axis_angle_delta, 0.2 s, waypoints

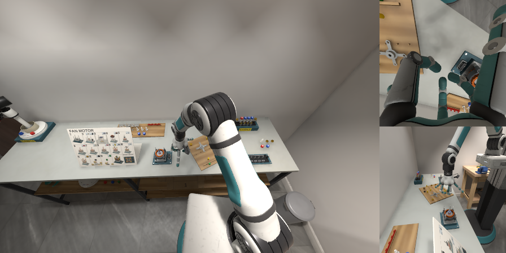R 492 316 981, 0 0 -100, 31 95 0, 22, tips 0 -19 132, 113 -36 129, 11 15 133, -11 15 133, -113 -37 129. Base. Camera 19 199 1808, 64 8 -76, 12 -99 0

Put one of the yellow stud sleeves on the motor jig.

position: 0.6 -5.0 -1.0; rotation: -1.00 -0.03 -0.08 0.3; gripper: 2.1; thumb: 0.0 0.0 0.0; index: 0.0 0.0 0.0; middle: 0.0 0.0 0.0; ring: 0.0 0.0 0.0; little: 0.1 0.0 0.1
base: 0.0 0.0 0.0
